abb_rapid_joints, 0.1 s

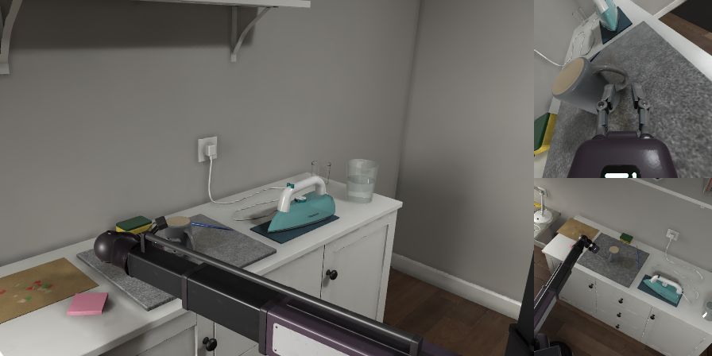R joints 36 179 155 -73 -102 -59, 568 -613 67, -72 -62 -30, -49 77 -42, 24. Torso joints 430. Camera 367 547 660, -2 -95 -32, -100 1 3
MoveAbsJ [36.0,178.7,154.8,-72.6,-102.4,-59.4], vmax, fine, tool0;
g_MoveTo 24.1;
Set_torso [430.0];

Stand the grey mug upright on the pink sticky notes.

MoveAbsJ [36.0,178.9,155.0,-73.1,-102.5,-59.5], vmax, fine, tool0;
Set_torso [410.1];
